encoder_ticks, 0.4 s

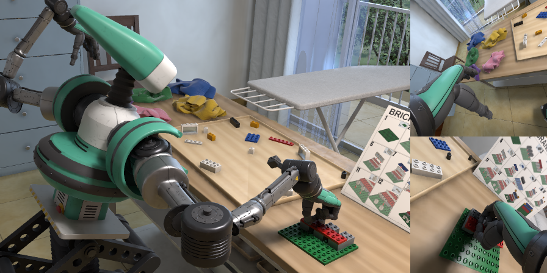R joints 119 104 -99 125 75 -57 22, 481 -398 27, 3 0 -100, 100 5 3, 0, tips 18 42 102, 20 54 103, 7 44 71, -10 40 64, -21 39 57. L joints 115 132 -33 123 111 -110 21, 196 472 288, -2 0 -100, -90 -43 2, 96, tips 15 12 123, 21 -106 124, 4 -106 125, -13 -107 122, -28 -104 102. Torso joints 115. Base. Camera -385 -1132 719, 52 76 -39, 84 -55 5
3400,3230,925,3470,2907,1402,2302,0,18,42,102,20,54,103,7,44,71,-10,40,64,-21,39,57,3355,3556,1675,3451,3309,801,2289,96,15,12,123,21,-106,124,4,-106,125,-13,-107,122,-28,-104,102,115,0,0,2048

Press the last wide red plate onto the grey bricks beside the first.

3403,3229,947,3473,2927,1370,2296,0,18,37,106,19,58,108,7,43,74,-10,41,65,-21,40,59,3354,3555,1678,3448,3309,800,2289,96,15,12,123,21,-106,124,4,-106,125,-13,-107,122,-28,-104,102,115,0,0,2048
